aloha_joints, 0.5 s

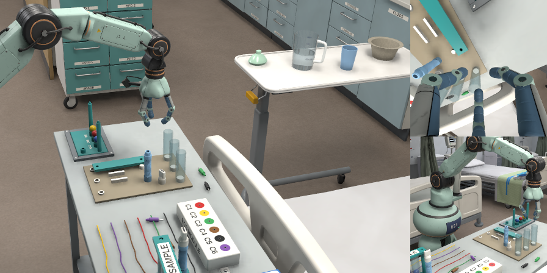R joints 2 37 67 1 68 -24, 598 -21 148, 0 0 -100, 93 38 0, 45, tips 0 -30 147, 26 15 147, -26 15 147. Torso joints 270. Base. Camera -128 -1489 1018, 46 74 -49, 86 -51 5
[0.036, 0.641, 1.169, 0.011, 1.191, -0.425, 0.32, 0.000, -0.030, 0.147, 0.026, 0.015, 0.147, -0.026, 0.015, 0.147, 0.270, 0.000, 0.000, 0.000]

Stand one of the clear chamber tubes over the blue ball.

[0.091, 0.737, 0.991, 0.015, 1.261, -0.588, 0.32, 0.000, -0.031, 0.147, 0.026, 0.015, 0.147, -0.026, 0.015, 0.147, 0.270, 0.000, 0.000, 0.000]
